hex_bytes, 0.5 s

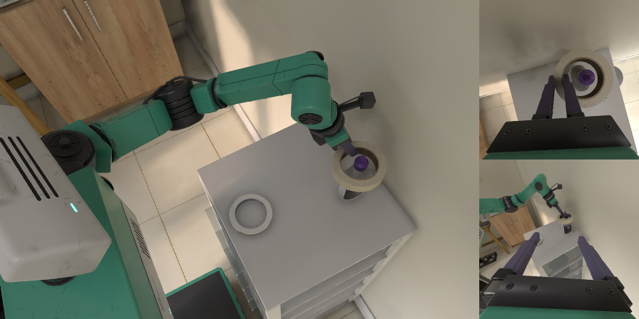R 142 596 18, 1 27 96, 97 25 -8, 80. L 168 746 444, 43 89 12, 28 0 -96, 16. Camera 879, -9 87 49, 100 10 0

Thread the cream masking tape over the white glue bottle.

8008008008008008000006537FFB51800800800FEF
